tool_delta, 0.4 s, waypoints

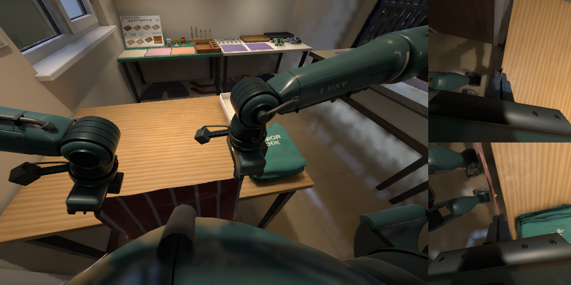R 62 338 210, 0 100 -1, -16 1 99, 2. L -272 354 146, -43 90 -8, -16 1 99, 2. Base. Head -10 46. Camera 1315, 0 72 69, 100 0 0

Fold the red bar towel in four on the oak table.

R500576530483500500499 L488573524483500496499
